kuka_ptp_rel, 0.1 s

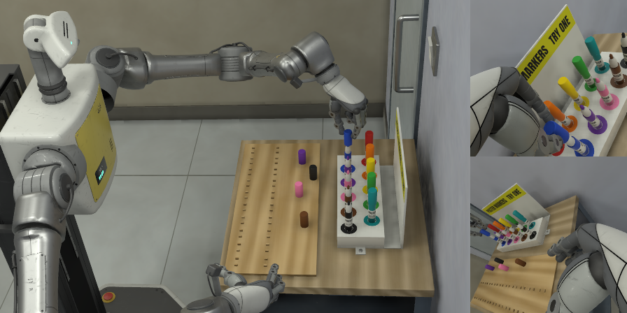R joints 11 72 -5 92 -51 68 -154, 521 -346 177, -27 91 -32, 93 16 -34, 104, tips 9 -10 133, 25 112 135, 6 113 135, -11 113 131. L joints 63 41 -37 99 58 -82 26, 739 133 165, 2 -1 -100, -86 51 -2, 8, tips 16 -33 135, 16 -67 136, 7 -47 78, -10 -43 68. Torso joints 659. Base. Camera 708 -1314 1269, -14 77 -63, 99 10 -10

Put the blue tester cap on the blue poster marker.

L: PTP_REL {A1 -0.75, A2 -0.20, A3 -0.30, A4 0.10, A5 -0.66, A6 0.60, A7 -0.01}
L: GRIP(8.5)
